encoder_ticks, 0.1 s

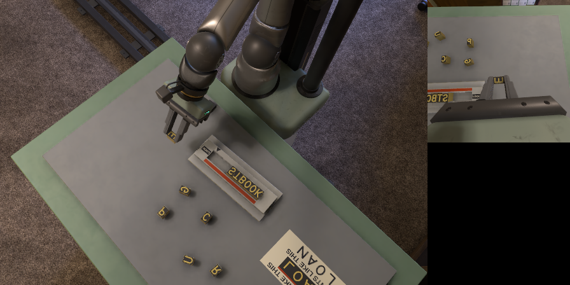R joints -13 -17 0 123 -5 41 8, 438 74 953, 54 6 -84, 11 -99 0, 23. Torso joints 277. Base. Camera 602 386 1747, -25 -27 -93, -73 69 0
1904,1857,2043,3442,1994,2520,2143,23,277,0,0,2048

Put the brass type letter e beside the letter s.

1795,1856,1939,3441,2115,2527,1871,0,277,0,0,2048
